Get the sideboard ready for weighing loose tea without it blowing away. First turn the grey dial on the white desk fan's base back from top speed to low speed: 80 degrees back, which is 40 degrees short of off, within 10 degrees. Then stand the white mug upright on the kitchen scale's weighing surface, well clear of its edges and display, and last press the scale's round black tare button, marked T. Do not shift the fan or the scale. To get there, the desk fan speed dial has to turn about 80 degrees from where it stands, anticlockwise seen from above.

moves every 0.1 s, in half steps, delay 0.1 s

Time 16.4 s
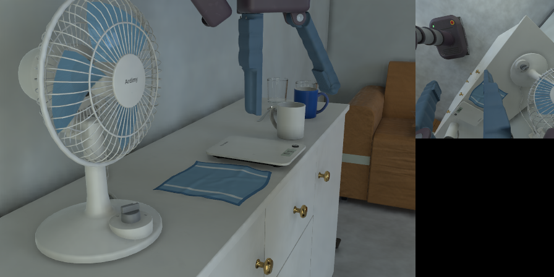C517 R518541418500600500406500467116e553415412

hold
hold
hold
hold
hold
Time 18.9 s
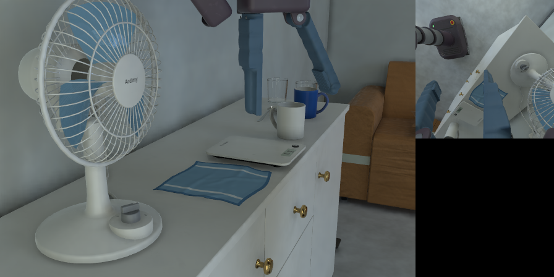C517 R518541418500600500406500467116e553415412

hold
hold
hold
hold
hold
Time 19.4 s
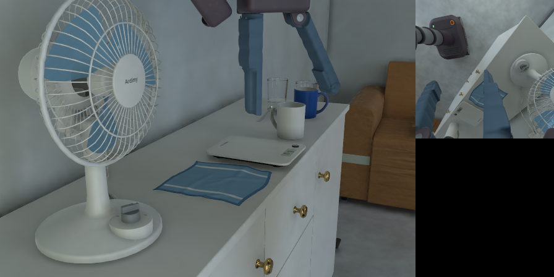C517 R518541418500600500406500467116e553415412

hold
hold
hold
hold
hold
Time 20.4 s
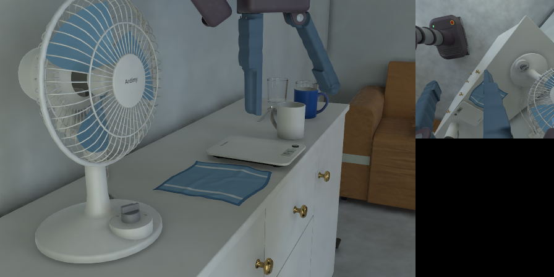C517 R518541418500600500406500467116e553415412

hold
hold
hold
hold
hold
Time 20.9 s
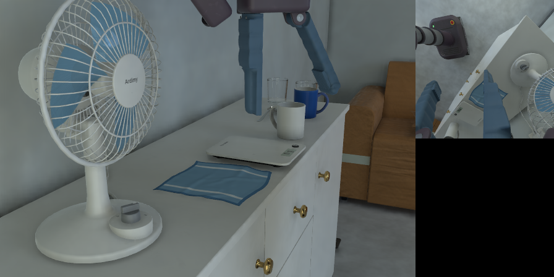C517 R518541418500600500406500467116e553415412

hold
hold
hold
hold
hold
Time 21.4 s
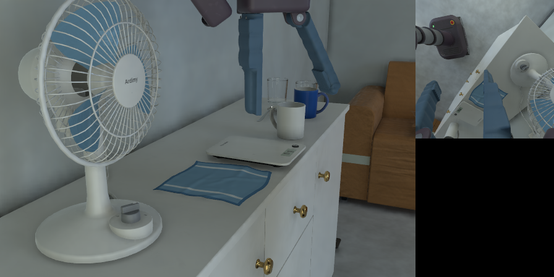C517 R518541418500600500406500467116e553415412

hold
hold
hold
hold
hold
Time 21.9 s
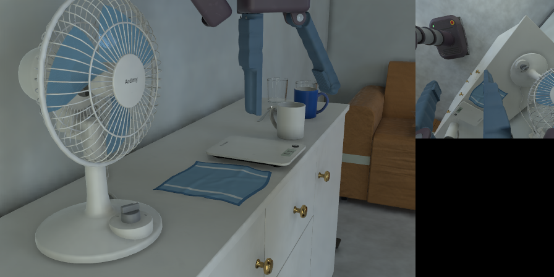C517 R518541418500600500406500467116e553415412

hold
hold
hold
hold
hold
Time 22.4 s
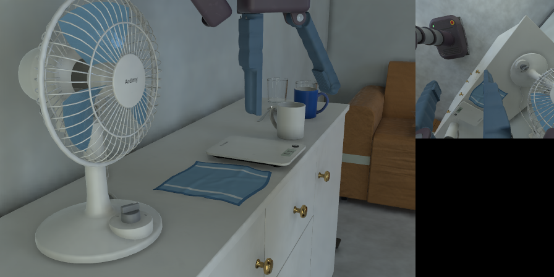C517 R518541418500600500406500467116e553415412

hold
hold
hold
hold
hold
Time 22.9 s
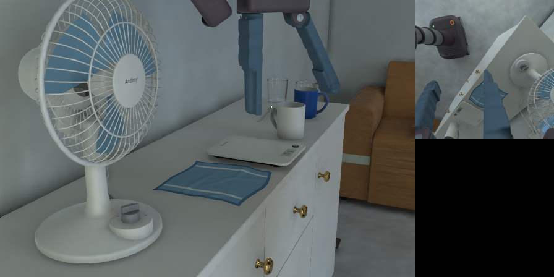C517 R518541418500600500406500467116e553415412

hold
hold
hold
hold
hold
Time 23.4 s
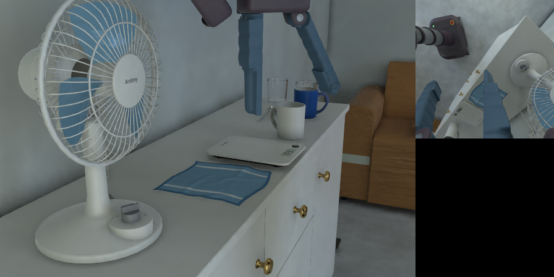C517 R518541418500600500406500467116e553415412

hold
hold
hold
hold
hold
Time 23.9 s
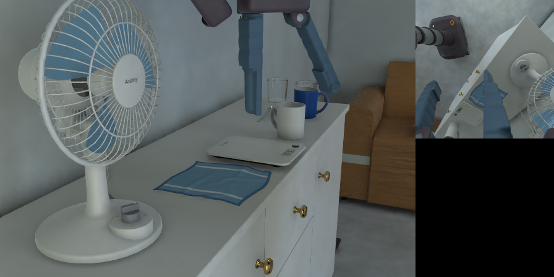C517 R518541418500600500406500467116e553415412

hold
hold
hold
hold
hold
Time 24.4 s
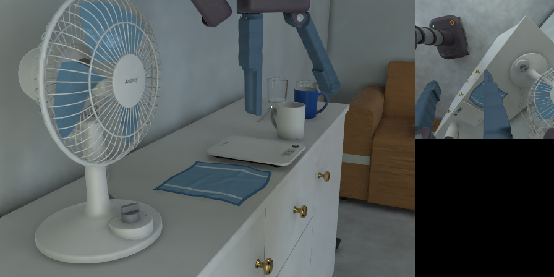C517 R518541418500600500406500467116e553415412

hold
hold
hold
hold
hold
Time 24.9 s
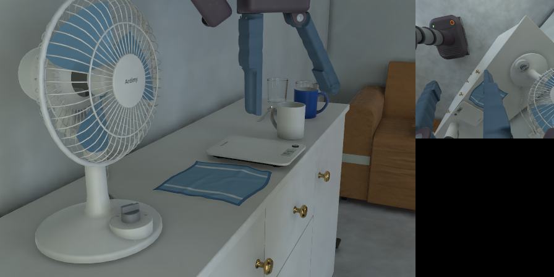C517 R518541418500600500406500467116e553415412

hold
hold
hold
hold
hold
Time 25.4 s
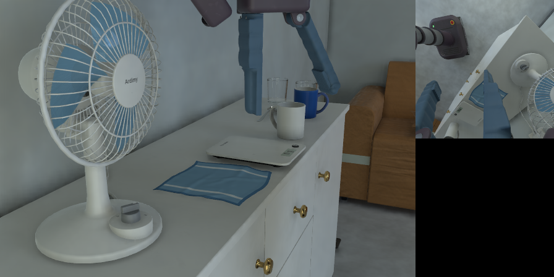C517 R518541418500600500406500467116e553415412

hold
hold
hold
hold
hold
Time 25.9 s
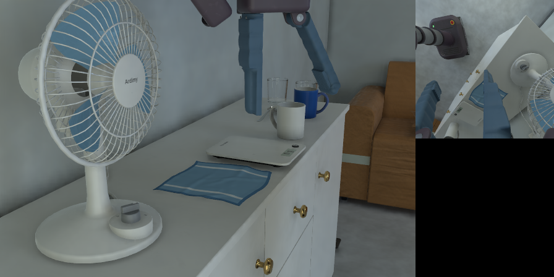C517 R518541418500600500406500467116e553415412

hold
hold
hold
hold
hold
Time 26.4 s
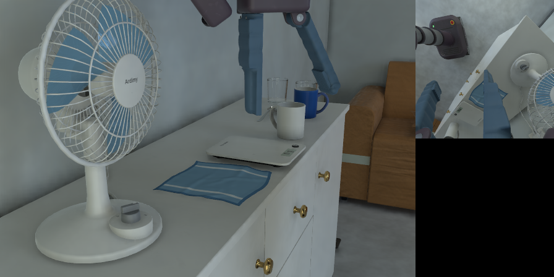C517 R518541418500600500406500467116e553415412

hold
hold
hold
hold
hold
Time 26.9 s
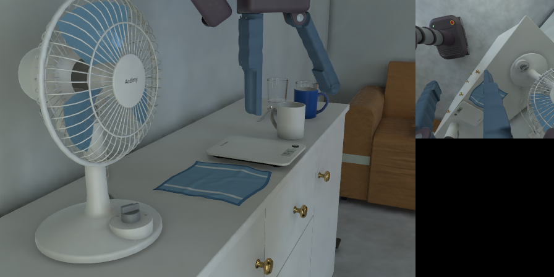C517 R518541418500600500406500467116e553415412

hold
hold
hold
hold
hold
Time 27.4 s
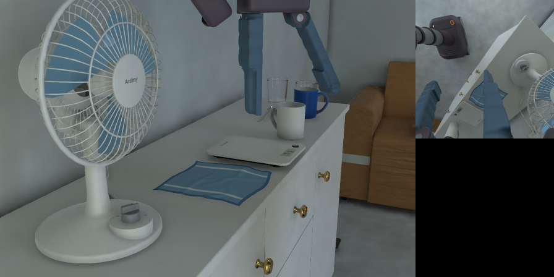C517 R518541418500600500406500467116e553415412

hold
hold
hold
hold
hold
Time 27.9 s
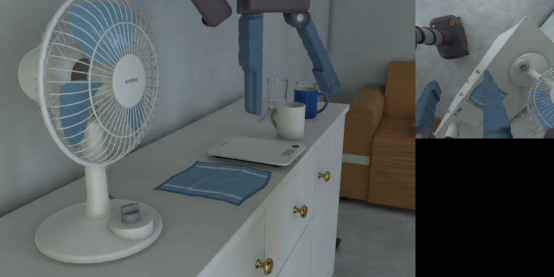C517 R518541418500600500406500467116e553415412

hold
hold
hold
hold
hold
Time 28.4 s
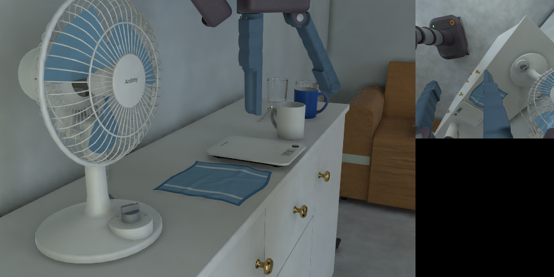C517 R518541418500600500406500467116e553415412

hold
hold
hold
hold
R502500498502498502492
